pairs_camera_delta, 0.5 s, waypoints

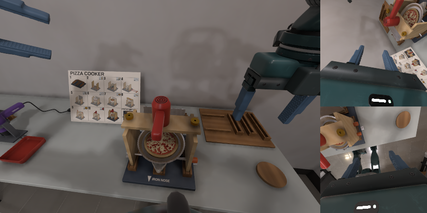R 215 19 263, 0 79 61, 99 6 -9, 85. L -208 -124 218, 80 3 61, -47 66 58, 55. Base. Camera 1297, 0 -79 -61

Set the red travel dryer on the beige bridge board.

done
